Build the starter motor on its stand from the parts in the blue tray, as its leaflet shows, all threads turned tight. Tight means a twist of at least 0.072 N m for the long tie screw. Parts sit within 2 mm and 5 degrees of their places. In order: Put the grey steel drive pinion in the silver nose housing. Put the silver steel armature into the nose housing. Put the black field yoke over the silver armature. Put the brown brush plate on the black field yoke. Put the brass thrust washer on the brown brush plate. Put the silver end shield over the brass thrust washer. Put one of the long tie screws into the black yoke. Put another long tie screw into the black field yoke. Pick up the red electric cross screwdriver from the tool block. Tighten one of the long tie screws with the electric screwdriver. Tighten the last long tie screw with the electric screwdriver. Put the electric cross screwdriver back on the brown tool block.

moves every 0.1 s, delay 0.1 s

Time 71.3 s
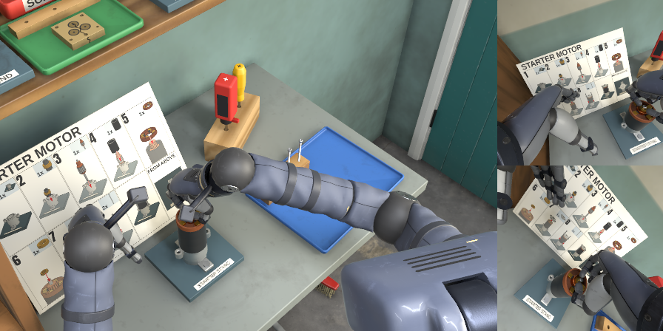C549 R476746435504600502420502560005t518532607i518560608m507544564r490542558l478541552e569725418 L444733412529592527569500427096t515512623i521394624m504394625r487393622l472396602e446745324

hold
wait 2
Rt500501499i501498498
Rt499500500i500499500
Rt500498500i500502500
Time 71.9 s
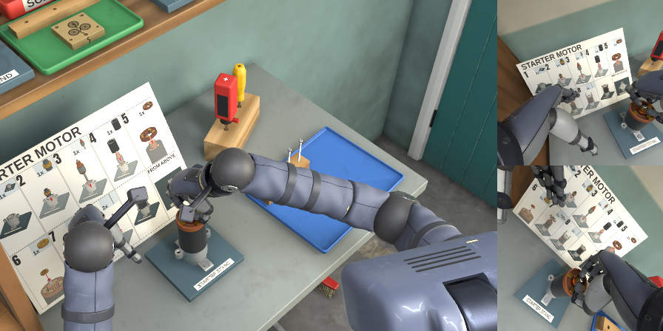C549 R476746435504600502420502560005t518532607i518560608m507544564r490542558l478541552e569725418 L444733412529592527569500427096t515512623i521394624m504394625r487393622l472396602e446745324

Rt500497500i499503500
Rt500495501i499505500
Rt500494501i499508500m500499504r500499503l500499502
Rt499496500m500500506r500499504
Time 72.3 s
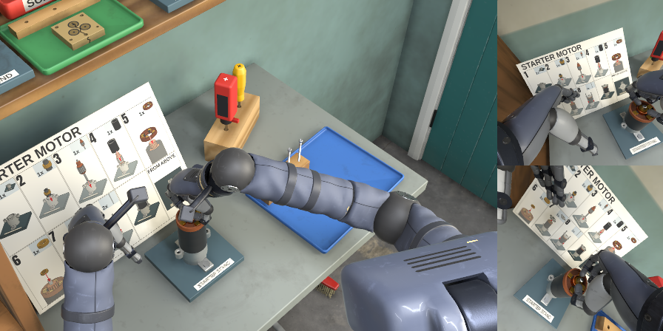C549 R476746435504600502420502560009t518529607i518563608m507544564r490542558l478541552e569725418 L445733412529592527569500427096t515512623i521394624m504394625r487393622l472396602e446745324

Rm500500506l501498504
Rm500500506
Rr500500502l501499503
Rr500500502l500499502
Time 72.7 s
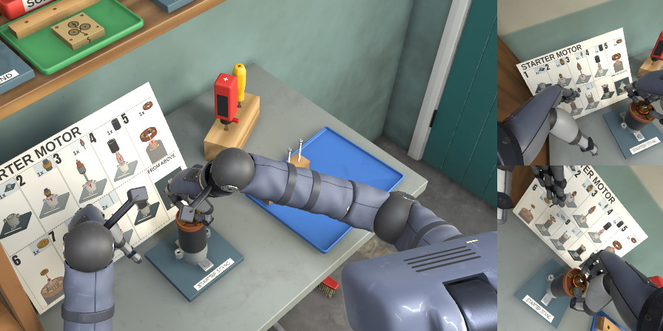C549 R476746435504600502420502560016t517525607i517569608m507544571r490541562l479539556e569725418 L445733412529592527569500427096t515512623i521394624m504394625r487393622l472396602e446745324

Rr500500502l500500502
R500494500r500500502l500500502
R500484500r500500502
R500478500
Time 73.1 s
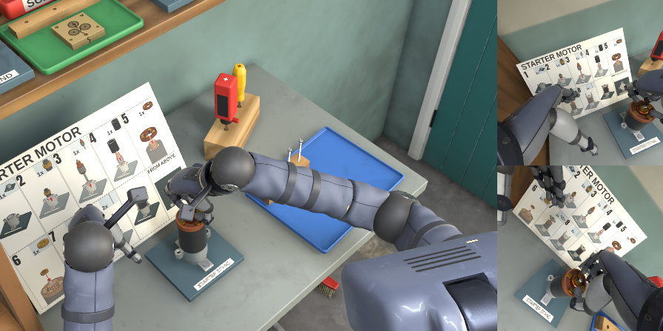C549 R476744435504600502420502560016t517525607i517569608m507543574r490540565l478539559e569724418 L445733412529592527569500427096t515512623i521394624m504394625r487393622l472396602e446745324

R500478499m500500501r500500501
R500484499
R500492500
hold
